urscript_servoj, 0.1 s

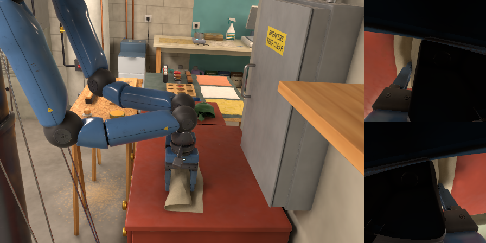R joints -11 9 90 0 -99 -79, 488 -134 945, 0 0 -100, 100 0 0, 65. L joints -31 19 76 0 -95 -59, 488 -26 945, 0 1 -100, -100 0 0, 65. Torso joints 844. Base. Camera 417 -979 1530, 7 91 -40, 100 -5 6
servoj([-0.1978, 0.1631, 1.5635, 0.0002, -1.7216, -1.3733]) # right
rq_move(79) # right
servoj([-0.5353, 0.3388, 1.3181, -0.0023, -1.6628, -1.0382]) # left
rq_move(78) # left
set_torso([0.844])
set_base([0.000, 0.000, 0.0000])

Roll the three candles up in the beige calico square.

servoj([-0.1955, 0.1671, 1.6202, 0.0001, -1.7836, -1.3754]) # right
servoj([-0.5312, 0.3367, 1.3830, -0.0022, -1.7257, -1.0422]) # left
